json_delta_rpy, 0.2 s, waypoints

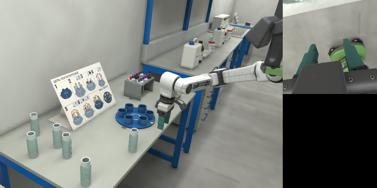R 757 -27 965, 0 0 -100, -26 -97 0, 56. Base. Camera 685 984 1583, 17 -89 -42, -97 -23 10

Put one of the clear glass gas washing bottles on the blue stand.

{"arm": {"rotation": {"roll": 0.3, "pitch": -0.2, "yaw": 0.2}}, "base": {"forward": 2.9, "left": 1.1, "turn_left": 0.0}}
